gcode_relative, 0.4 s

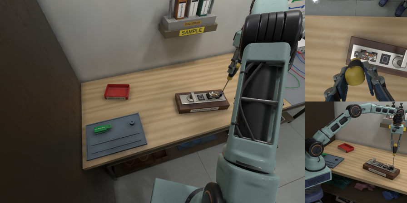R 661 -121 265, -3 -5 -100, -72 69 -1, 31. Base. Head 12 51. Camera -6 151 736, 61 13 -78, 21 -98 0

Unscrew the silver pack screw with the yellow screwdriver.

G91 G1 X-2.9 Y1.6 Z-3.5 A-0.2 B-0.1 C36.5 S0.3
